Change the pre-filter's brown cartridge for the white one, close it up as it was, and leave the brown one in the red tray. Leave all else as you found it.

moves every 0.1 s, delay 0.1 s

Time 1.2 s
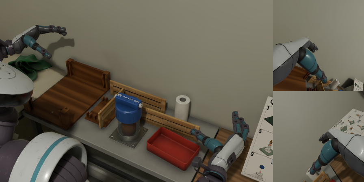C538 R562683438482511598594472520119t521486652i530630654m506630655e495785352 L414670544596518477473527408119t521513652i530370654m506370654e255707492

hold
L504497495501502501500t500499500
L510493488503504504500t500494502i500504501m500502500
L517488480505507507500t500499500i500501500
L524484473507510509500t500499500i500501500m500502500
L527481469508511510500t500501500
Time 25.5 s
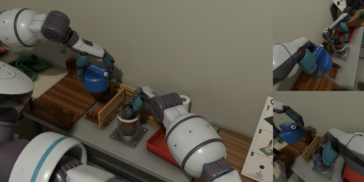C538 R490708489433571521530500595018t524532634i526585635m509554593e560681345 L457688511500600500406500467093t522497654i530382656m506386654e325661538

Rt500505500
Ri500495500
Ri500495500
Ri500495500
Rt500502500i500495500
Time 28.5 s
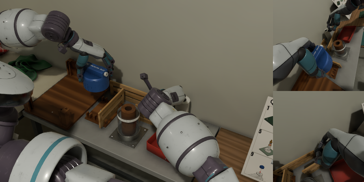C538 R525701495477570567595500532005t524539633i527574635m509556578e560680345 L457688511500600500406500467093t521497654i530381656m505385655e325661538

R516502500499518499500
R515502498499518499500e504477523
R515502496500517499500
R520506495500512500500
R525509495499507500500
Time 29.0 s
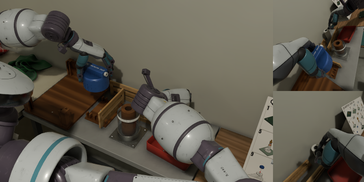C538 R535702494499570571600500502005t524539633i527574635m509556578e562669354 L457688511500600500406500467093t521497654i530381656m505385655e325661538

R524509496
R518506499
R510503501
R505502501
R502501500500501500500
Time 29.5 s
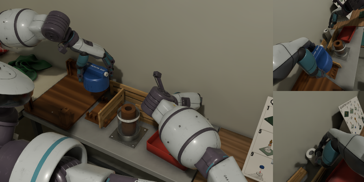C538 R544705493501571571600500498005t524539633i527574635m509556578e562674351 L457688511500600500406500467093t521497654i530381656m505385655e325661538

hold
hold
R501501509
R503502518
R503503524
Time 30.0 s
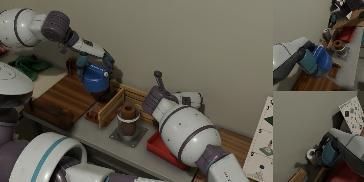C538 R545706496502571571600500497005t524539633i527574635m509556578e562672352 L457688511500600500406500467093t521497654i530381656m505385655e325661538

R503504525
R503504521
R503505515
R501508508
R500510502
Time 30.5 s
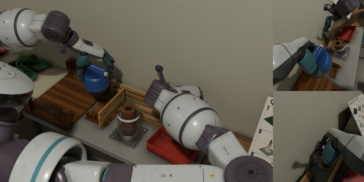C538 R547709507502571571600500497005t524539633i527574635m509556578e563661364 L457688511500600500406500467093t521497654i530381656m505385655e325661538

R500509500
R500506499
hold
R500501500
hold
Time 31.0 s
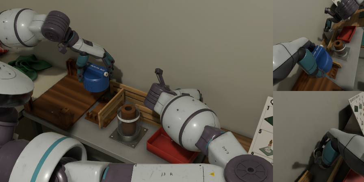C538 R547712507502571571600500497005t524539633i527574635m509556578e564662365 L457688511500600500406500467093t521497654i530381656m505385655e325661538

R500500500
Rt501504499i500496499
Rt500501500i500499500
R500500500500499500500t500499500i500501500
hold
R500499500500500500500t500499500i500501500
R500490500t500499500i500501500
R499481500t500497500i500503500
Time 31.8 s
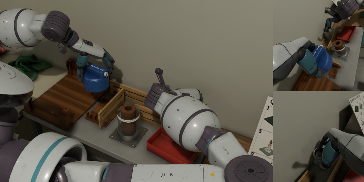C538 R547711507501571571600500498008t524537633i527575635m509556578e564662365 L457688511500600500406500467093t521497654i530381656m505385655e325661538

R496479498500497500500t500494500i499508500m500499504
R493482497500492500500t500491502i498511500m500500507
R490489495500487500500t500490502i498511500m500500507
R487495494500483500500t500492500i499508500m500500508
R485498493500481500500t500497499m500500506
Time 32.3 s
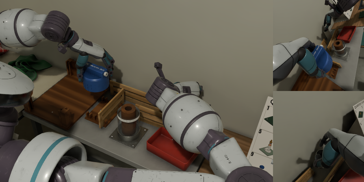C538 R543703505492571570599500512025t524527635i525588635m509555586e563664359 L457688511500600500406500467093t521497654i530381656m505385655e325661538

R485498493501481500500i500502500m500499505
R485498494501481501500t500500499m500499503
R484498494501481501500
R485498494501481500500m500500501
R485498494500481500500
